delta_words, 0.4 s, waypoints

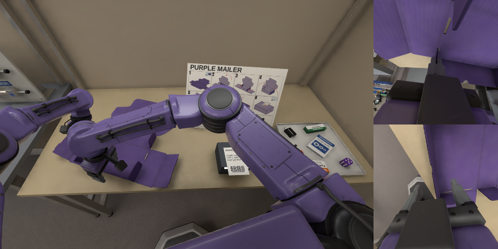R -283 542 228, -15 99 4, 25 0 97, 75. L -423 591 331, -12 87 -48, 97 0 -25, 2. Base. Head -16 52. Camera 646, 0 79 62, 100 0 0

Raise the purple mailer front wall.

R left 17 down 82 tipnear 1 tipright 3 close 10 L left 1 down 5 near 1 tipaway 0 open 15 B500500500 E501500
